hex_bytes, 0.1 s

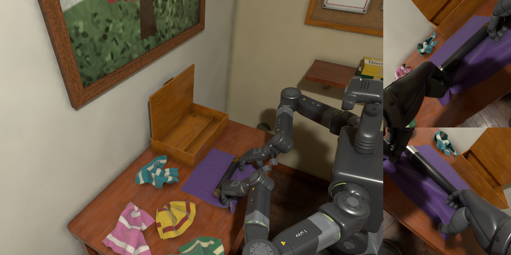R 275 968 898, -1 100 0, -94 -1 34, 57, tips 14 10 124, 21 82 125, 4 82 125, -12 83 122, -27 85 109. L 168 957 729, -2 100 1, 80 2 -60, 0, tips 12 -49 120, 21 -45 124, 1 -53 126, -12 -47 122, -28 -49 110. Camera 982, 0 62 78, 100 0 0

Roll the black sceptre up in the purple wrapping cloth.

8008008008008008006AB800800800800800800800800800800800800800800800800800800800800800FFF800800800800800800800800800800800800800800800
